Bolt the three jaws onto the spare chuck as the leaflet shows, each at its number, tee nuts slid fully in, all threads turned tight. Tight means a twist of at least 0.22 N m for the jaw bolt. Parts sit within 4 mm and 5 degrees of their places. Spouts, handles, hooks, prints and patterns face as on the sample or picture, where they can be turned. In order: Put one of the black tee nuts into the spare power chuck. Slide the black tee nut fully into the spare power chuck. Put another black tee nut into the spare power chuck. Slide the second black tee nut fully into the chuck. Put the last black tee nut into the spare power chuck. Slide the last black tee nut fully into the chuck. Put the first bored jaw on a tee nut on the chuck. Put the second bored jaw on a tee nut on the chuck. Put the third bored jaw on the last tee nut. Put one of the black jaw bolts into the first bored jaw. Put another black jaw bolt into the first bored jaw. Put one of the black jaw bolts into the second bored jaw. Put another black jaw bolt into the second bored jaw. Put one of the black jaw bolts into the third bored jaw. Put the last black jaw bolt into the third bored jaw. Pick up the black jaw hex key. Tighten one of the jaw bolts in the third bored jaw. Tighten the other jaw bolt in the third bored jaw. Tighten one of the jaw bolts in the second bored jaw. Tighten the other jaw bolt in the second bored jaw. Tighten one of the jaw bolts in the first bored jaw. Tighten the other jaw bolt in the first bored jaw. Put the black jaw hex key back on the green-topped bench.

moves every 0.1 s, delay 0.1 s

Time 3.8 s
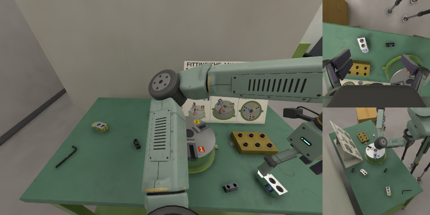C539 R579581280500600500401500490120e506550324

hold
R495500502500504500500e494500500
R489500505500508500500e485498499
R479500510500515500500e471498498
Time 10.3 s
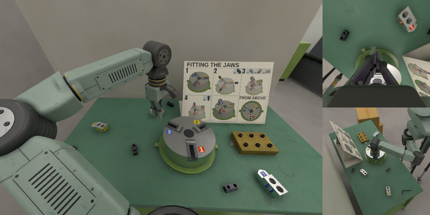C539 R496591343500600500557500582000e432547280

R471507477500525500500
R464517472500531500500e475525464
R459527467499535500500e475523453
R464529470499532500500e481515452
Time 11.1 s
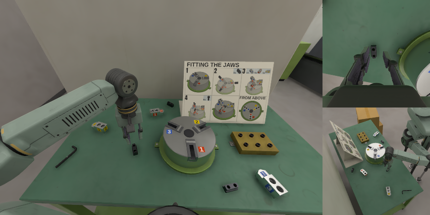C539 R471606323501600501597499522036e417562251

R498502499499502501500
R500500500
hold
hold
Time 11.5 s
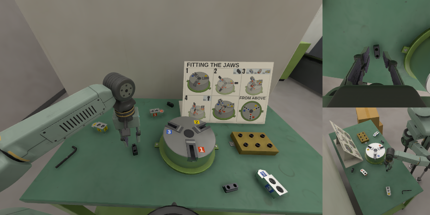C539 R470607322500600500598500519036e417562251

hold
R500504500500496500500
R500509500500492500500
R500515501500491500500
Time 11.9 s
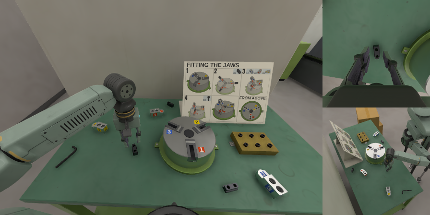C539 R470609322500600500597500525036e417563251

R500520501501492500500
R500518500
R500512499500499500464
R500506500
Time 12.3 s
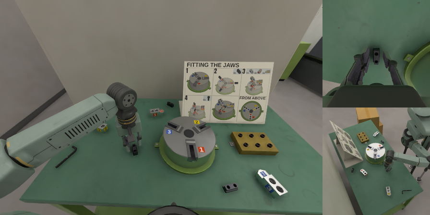C539 R470616322500600500595500532035e416565251

R500504500
hold
R500500500
hold
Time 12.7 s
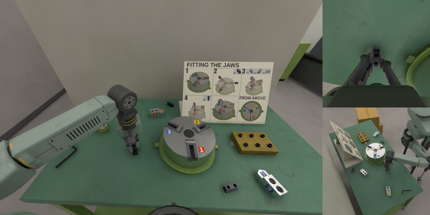C539 R470617322500600500595500532014e416566251

hold
R500493500
R501484501500499500500
R504472504500496500500
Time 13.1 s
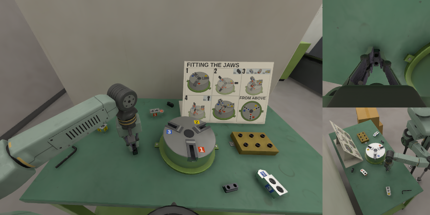C539 R471614323500600500595500532014e417564251

R510465508500493500500
R520465515500487500500
R529472523500480500500e517468531
R538481531500473500500e523466539
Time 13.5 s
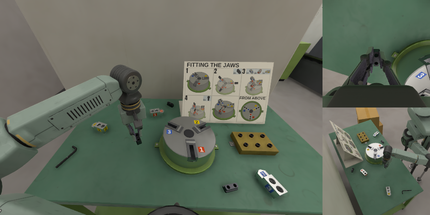C539 R477601327500600500589500546014e420557256

R541491533500470500500e523480545
R538496531501472499500e519495544
R530499525501477499500e516498534
R520500517501484500500e512499523
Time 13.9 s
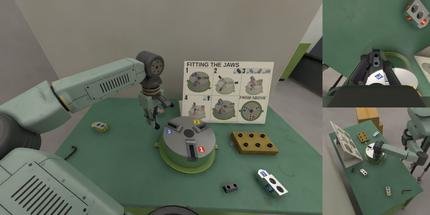C539 R493597340500600500563500578014e429547275

R512501510501491500500e507502514
R506501504e502504507
hold
R500499500500500500500
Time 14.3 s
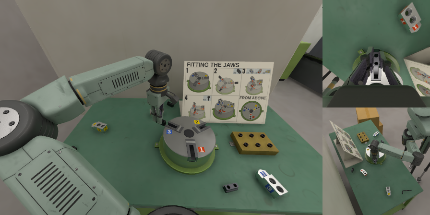C539 R498597344500600500553500585014e433547282

R499500500
hold
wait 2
R502499499
R503499497
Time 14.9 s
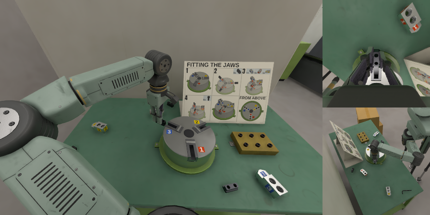C539 R498597344500600500553500585014e433547282

R504499497
R504500497
R504501498
R503501498
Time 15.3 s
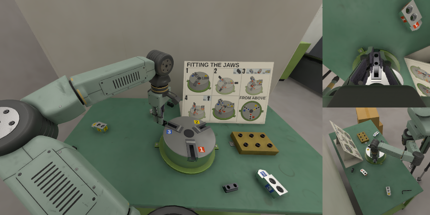C539 R499597343500600500553500585014e433547282

R504500498
R505499497
R504499497
R503499498
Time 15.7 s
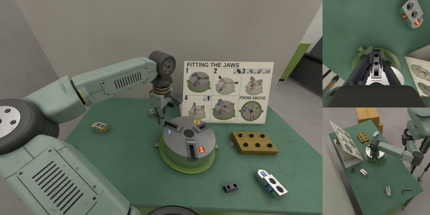C539 R501598342500600500553500585014e434547283

R502500499499499499500
hold
R500499500500500500500
hold
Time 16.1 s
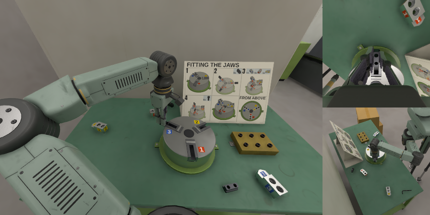C539 R502598342500600500553500585014e434547283

R500500500500500500510
R499500500500500500505
hold
hold
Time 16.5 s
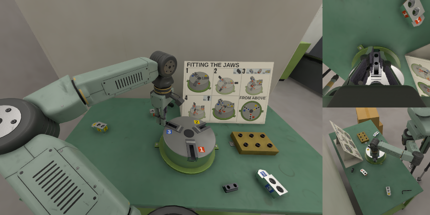C539 R502598342500600500553500585014e434547283

hold
hold
hold
hold
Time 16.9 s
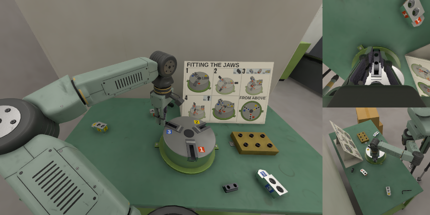C539 R502598342500600500553500585019e434547283

R500500501
R497500503
R492500505
R485500510
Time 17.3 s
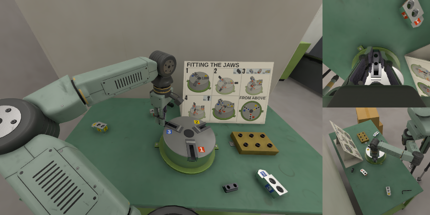C539 R500597343500600500553500585019e433547283

R482500514
R490500514
R501500511
R512500503
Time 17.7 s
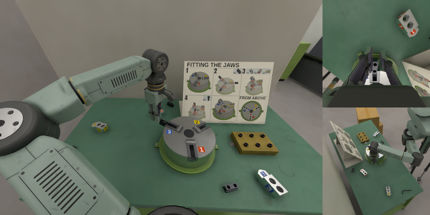C539 R496597348500600499553501585020e434548284

R520500496
R525501492
R530501488
R529501490
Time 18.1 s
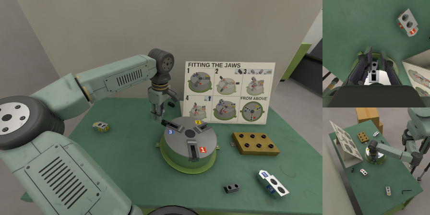C539 R499597346497600499553502585022e436547285

R519501498501499496507
hold
R510501504
hold
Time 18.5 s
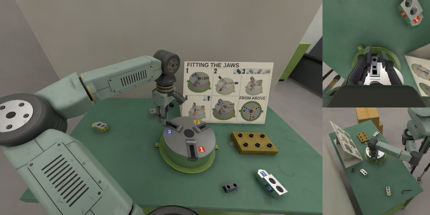C539 R503597343498600498554503584023e437547287

R510501505
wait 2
R506501502
R503501500
R500501498
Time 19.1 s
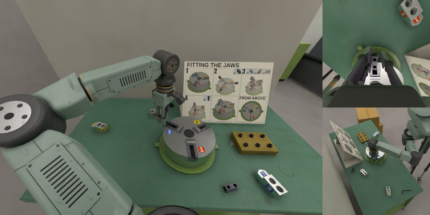C539 R503597343498600498554502584021e436547286

R497501498
R493501501
R489500504
R488500506
